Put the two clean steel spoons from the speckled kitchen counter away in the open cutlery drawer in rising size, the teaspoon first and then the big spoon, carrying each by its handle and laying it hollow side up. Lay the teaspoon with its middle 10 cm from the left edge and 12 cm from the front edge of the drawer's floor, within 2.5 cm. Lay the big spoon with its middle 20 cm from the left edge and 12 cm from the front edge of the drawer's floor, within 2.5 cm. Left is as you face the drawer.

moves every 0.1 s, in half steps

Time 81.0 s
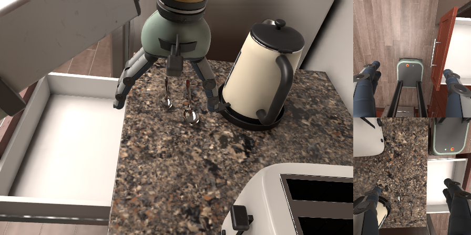C545 R505581338500600500400500499126t500425646i512574647m488574647e487528323 L369585383500600500600500501126t500575645i512426647m488426647e360531361

R498498499 L498498499
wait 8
R499500504t500501500i500499500m500499500
R500506521t500512500i500488500m500488500
R501516544501500498500
R501528571501498496500t500511499i500489499m500489499
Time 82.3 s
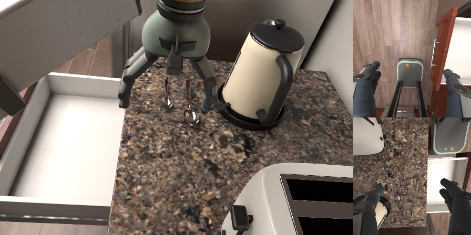C545 R506582341500600500400500499112t500434646i512564647m488564647e487529325 L369585383500600500600500501126t500575645i512426647m488426647e360531361

R503538591504498495500t500507499i500490499m500490499
R502546607504498493500t500506500i500489500m500489500
R504550616504496493500t500506500i500488500m500488500
R503552620505496491500t500506500i500488498m500488498
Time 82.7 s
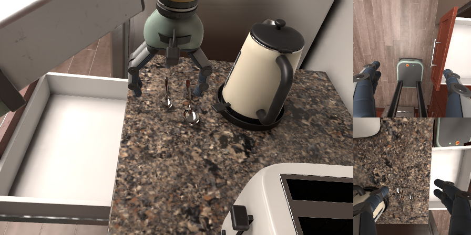C545 R506589357503600501400503498092t500443646i512551647m488551647e487534339 L369585383500600500600500501126t500575645i512426647m488426647e360531361

R502552622505496491500t500507500i500488494m500488494
R502552622505496491500t500508500i500487488m500487488
R502552622507496492500t500509499i500487486m500487486
R503554620507496492500t500509496i500489490m500489490
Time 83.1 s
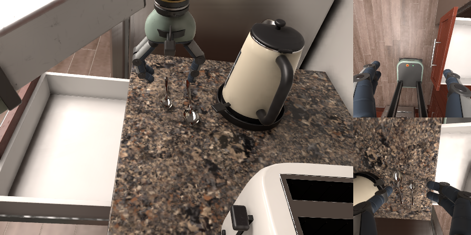C545 R507598377508600504400508495065t500452645i512534636m488534636e487541355 L369585383500600500600500501126t500575645i512426647m488426647e360531361

R503558618507498492500t500509492i500490495m500490495
R503560612504498493500t500510489i500491499m500491499
R504562604504498495500t500512488i500494500m500494500
R501562590503498497500t500510492i500495500m500495500
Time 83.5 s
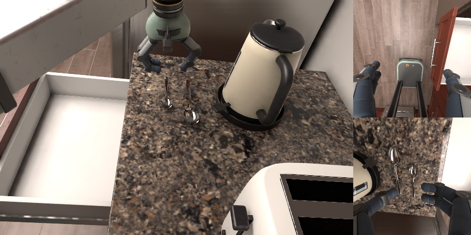C545 R508606394511599506401512494044t500463636i512524631m488524631e487550371 L369585383500600500600500501126t500575645i512426647m488426647e360531361

R502558576t500508495i500495499m500495499
R501554559t500506498
R500546546t500505500i500497500m500497500
R499538531t500503500i500501500m500501500
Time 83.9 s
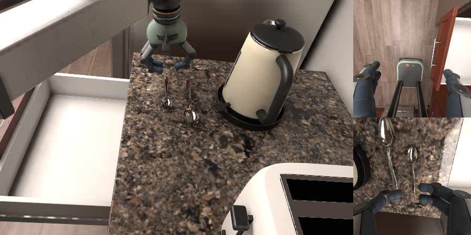C545 R508617407512599507401513494028t500474629i512519630m488519630e487558381 L369585383500600500600500501126t500575645i512426647m488426647e360531361

R499526523t500506498i500498499m500498499
R498516512t500505500i500499500m500499500
Rt500504499i500497499m500497499
Rt500507497i500493497m500493497
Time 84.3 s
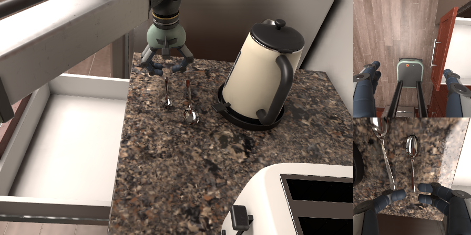C545 R509621410512599507401513494021t500480629i512518630m488518630e488561384 L369585383500600500600500501126t500575645i512426647m488426647e360531361

Rt500501500i500499500m500499500
Ri500502501m500502501
Rt500498502i500504502m500504502
hold
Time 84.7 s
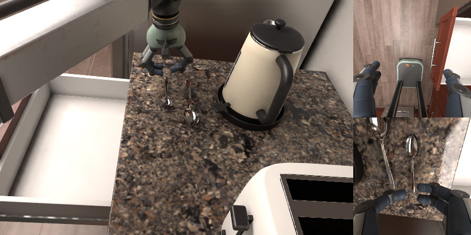C545 R508621410512599507401513494018t500481628i512516630m488516630e488561384 L369585383500600500600500501126t500575645i512426647m488426647e360531361

hold
R498494499
hold
hold
hold
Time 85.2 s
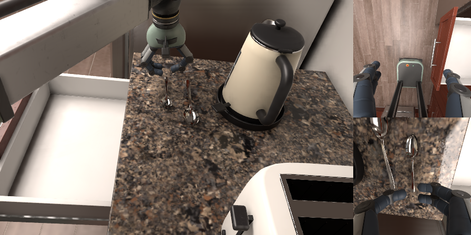C545 R508621410512599507401513494020t500481629i512518630m488518630e488561384 L369585383500600500600500501126t500575645i512426647m488426647e360531361

hold
R499516502501502498500
R501534504503504497500
R503550505
R503554505504504499500
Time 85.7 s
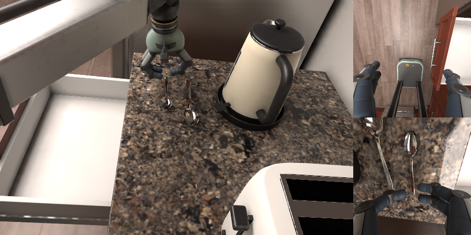C545 R509624410513599508401514495020t500481629i512518630m488518630e487565384 L369585383500600500600500501126t500575645i512426647m488426647e360531361

R501548503
R499538502503502499500
R497522501
R498510499
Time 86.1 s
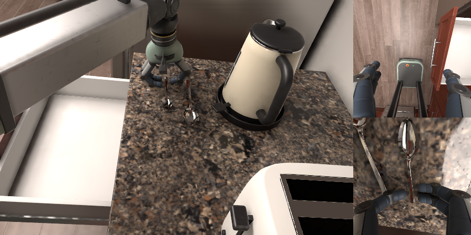C545 R509632411514599509401514497019t500481629i512517629m488518630e487571384 L369585383500600500600500501126t500575645i512426647m488426647e360531361

hold
R500504500i500502502
Ri500502503
hold
Rt500505500i500498502m500495500
Ri500497502
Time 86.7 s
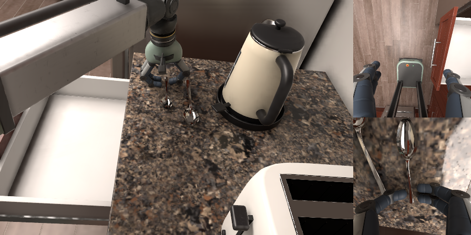C545 R509632411514599509401514497016t500483629i512516629m488516630e487571384 L368585383500600500600500501126t500575645i512426647m488426647e360531361

Rt500505500m500495500
Rt500503500i500497502m500495500
Rt500503500i500497502m500495500
Rt500503500i500497502m500495500
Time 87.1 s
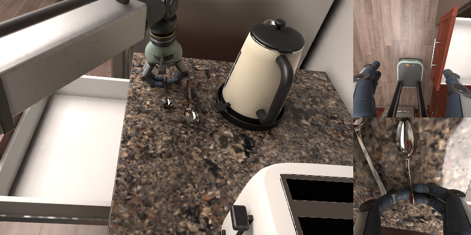C545 R509632411514599509401514497006t500487629i512511629m488510630e487571384 L368585383500600500600500501126t500575645i512426647m488426647e360531361

Rt500503500i500497502m500495500
Rt500504500i500497502m500495500
Rt500499500i500497502m500500499
Rt500500499i500501501m500499499
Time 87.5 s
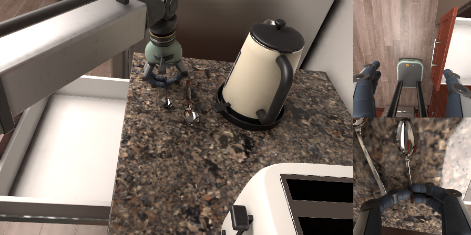C545 R509632411514599509401514497003t500488630i512508630m488509631e487571384 L368585383500600500600500501126t500575645i512426647m488426647e360531361

Rt500502498i500501500m500497498
Rt500504498i500501500
hold
Ri500500501
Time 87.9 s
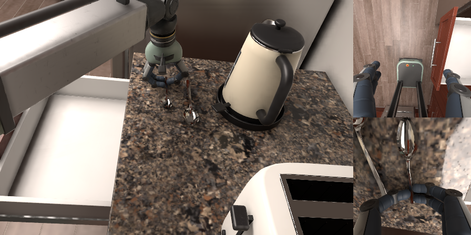C545 R509632411514599509401514497003t500488629i512508629m488509631e487571384 L369585383500600500600500501126t500575645i512426647m488426647e360531361

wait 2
R485502489493500508500
R469502478489500515500
R453502469485500522500
R450500466485500522500
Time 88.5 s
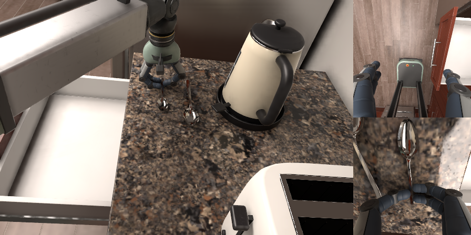C545 R505632408508600505400508497003t500488629i512508630m488509631e487570384 L369585383500600500600500501126t500575645i512426647m488426647e360531361

R462496474488500517500
R478490485
R491484495i500498499
R496480499
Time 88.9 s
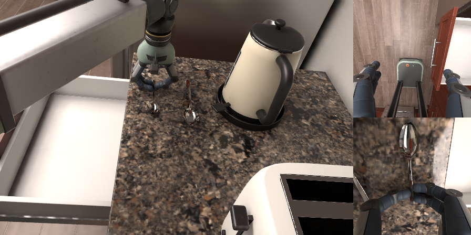C545 R500632405501600500400501496003t500489629i512509630m488509631e487569384 L369585383500600500600500501126t500575645i512426647m488426647e360531361

R498478499
R498478499
R500474500
R500472500
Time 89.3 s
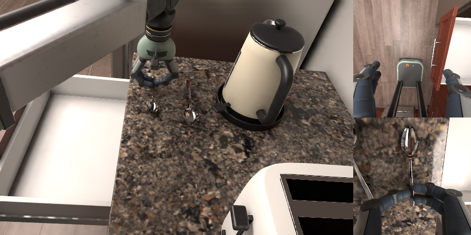C545 R500628405500600500400500496003t500489629i512509630m488509631e487567384 L369585383500600500600500501126t500575645i512426647m488426647e360531361

R498466499
R498466499
R498474499
hold
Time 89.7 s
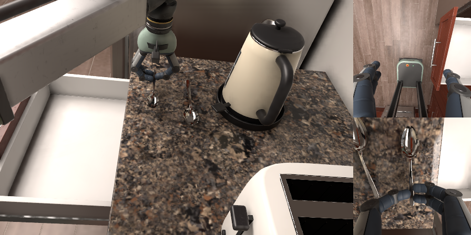C545 R500624405500600500400500496003t500489629i512509630m488509631e487563384 L369585383500600500600500501126t500575645i512426647m488426647e360531361

hold
hold
R498496499
Ri500497498m500496499
R490492499500502500500
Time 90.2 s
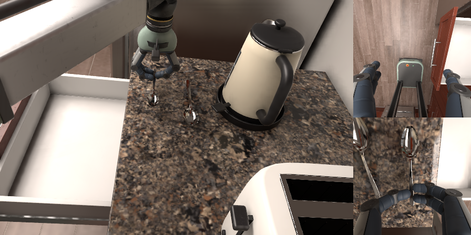C545 R500623405500600500400500496003t500489630i512508630m488508631e487562384 L369585383500600500600500501126t500575645i512426647m488426647e360531361

R471484499500506500500
R452478500497516501500
R435476501497530501500
R429480499497540503500
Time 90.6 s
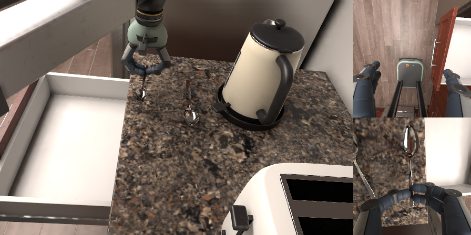C545 R493620405500600499400500507002t500488630i512508630m488508631e482560384 L369585383500600500600500501126t500575645i512426647m488426647e360531361

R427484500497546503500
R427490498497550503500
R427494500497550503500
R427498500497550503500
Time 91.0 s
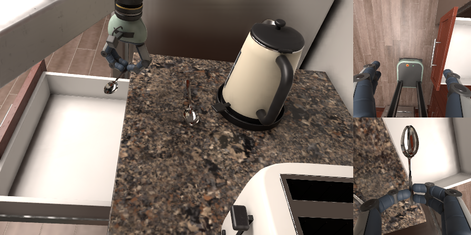C545 R481619405498600498406498534002t500488630i512508630m488508631e472558384 L369585383500600500600500501126t500575645i512426647m488426647e360531361

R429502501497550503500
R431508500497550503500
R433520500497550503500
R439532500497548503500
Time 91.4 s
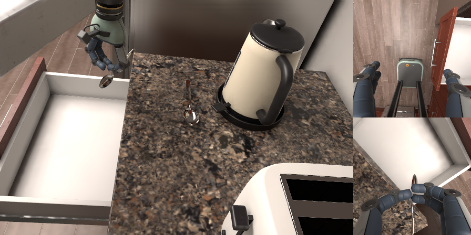C545 R470621405495600497419498559000t500491628i512506628m488506630e463560384 L369585383500600500600500501126t500575645i512426647m488426647e360531361

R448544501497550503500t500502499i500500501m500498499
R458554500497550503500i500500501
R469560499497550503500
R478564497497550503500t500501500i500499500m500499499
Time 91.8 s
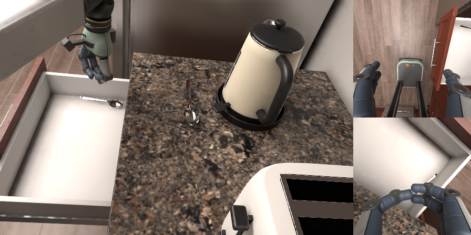C545 R463630405493600497439498579000t500492628i512506629m488504630e458567384 L369585383500600500600500501126t500575645i512426647m488426647e360531361

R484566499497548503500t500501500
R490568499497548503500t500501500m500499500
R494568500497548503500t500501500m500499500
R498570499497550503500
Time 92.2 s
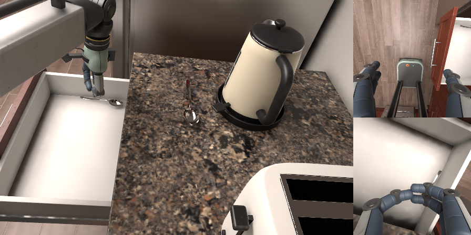C545 R461641405490599497463499593000t500493628i512506629m488504630e458576383 L369585383500600500600500501126t500575645i512426647m488426647e360531361

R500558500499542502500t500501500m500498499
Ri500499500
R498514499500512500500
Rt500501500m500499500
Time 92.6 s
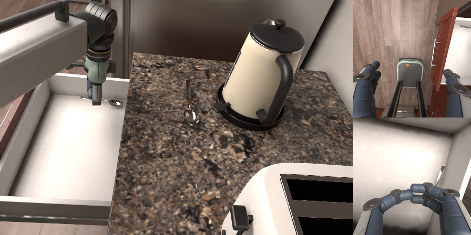C545 R461647405489599498477499597000t500493628i512505629m488503629e458583383 L369585383500600500600500501126t500575645i512426647m488426647e360531361

hold
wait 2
Rt500492508i500508508m500506506
Rt500467520i500537520m500534520
Rt500439517i500557518m500560518
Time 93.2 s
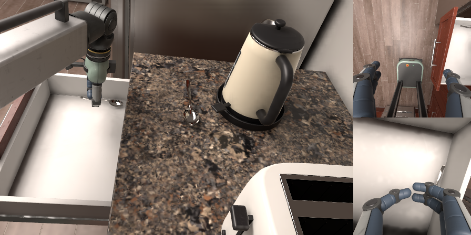C545 R461647405489599498477499597012t500484638i512515639m488512639e458583383 L369585383500600500600500501126t500575645i512426647m488426647e360531361

Rt500445509i500554509m500551511
Rt500461498i500537498m500535499
Rm500518497
Ri500509498m500513497
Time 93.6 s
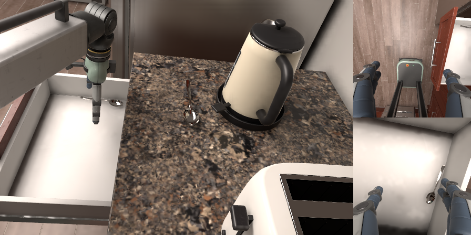C545 R461647405489599498477499597120t500429647i512568648m488563649e458583383 L369585383500600500600500501126t500575645i512426647m488426647e360531361

Rt500497499
hold
R499504502499504502500
R501520509498514506500
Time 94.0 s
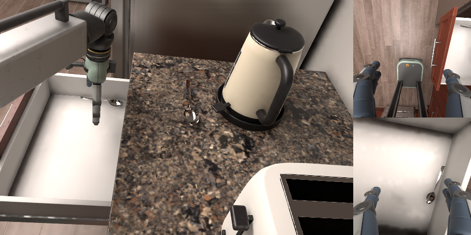C545 R461647405489599498478499597126t500424645i512574647m488573647e458583383 L369585383500600500600500501126t500575645i512426647m488426647e360531361

R504536514498522508500
R504548516497526510500
R502550513497524510500
R501544509
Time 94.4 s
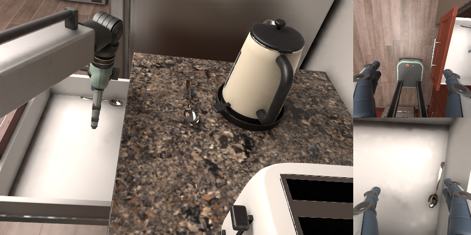C545 R462654407484599498490500600126t500424645i512574647m488573647e462589386 L369585383500600500600500501126t500575645i512426647m488426647e360531361

R501532504
R500518500
hold
hold
